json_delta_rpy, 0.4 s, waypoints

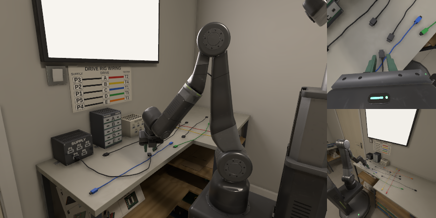R 446 20 44, 37 -34 -87, -68 -73 0, 29. Base. Camera -85 652 459, 56 -79 -25, -81 -59 2

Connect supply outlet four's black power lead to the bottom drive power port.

{"arm": {"position": {"x": 2.4, "y": -2.6, "z": -7.7}, "rotation": {"roll": -0.1, "pitch": 0.1, "yaw": 0.6}}, "base": {"forward": -0.1, "left": -0.1, "turn_left": 0.0}}
